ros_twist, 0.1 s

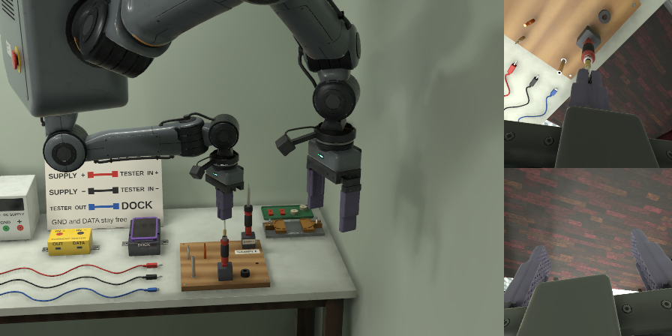R 350 -404 410, 0 0 -100, 0 -100 0, 94. L 376 107 190, 0 0 -100, 16 -99 0, 2. Base. Camera -292 -1397 948, 41 84 -36, 90 -44 0

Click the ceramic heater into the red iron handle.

right_twist: {linear: {x: 0.000, y: 0.000, z: 0.000}, angular: {x: 0.00, y: 0.00, z: 0.00}}
right_gripper: {position: 0.094}
left_twist: {linear: {x: 0.005, y: 0.001, z: -0.022}, angular: {x: 0.00, y: 0.00, z: 0.00}}
left_gripper: {position: 0.000}
cmd_vel: {linear: {x: 0.000, y: 0.000}, angular: {z: 0.00}}
